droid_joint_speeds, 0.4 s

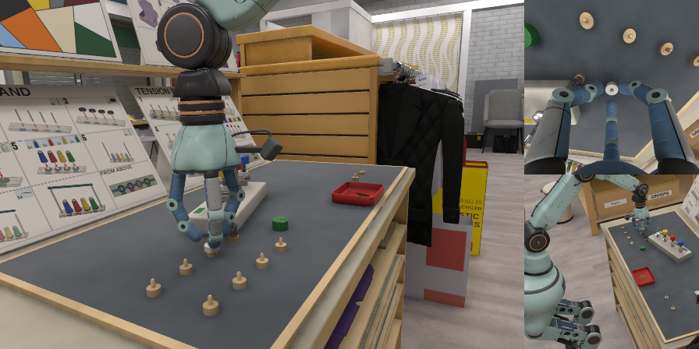R joints -14 33 87 -3 49 -60, 519 139 43, 0 0 -100, 23 97 0, 26, tips 0 -21 146, 18 10 147, -18 10 146. Torso joints 156. Base. Camera 228 502 221, 48 -85 -21, -87 -49 -4

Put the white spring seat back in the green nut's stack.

[0.00, 0.05, 0.00, 0.00, -0.05, 0.00, 0.91, 0.000, 0.016, -0.002, -0.018, -0.009, -0.002, 0.016, -0.009, -0.003, 0.000, 0.000, 0.000, 0.000]
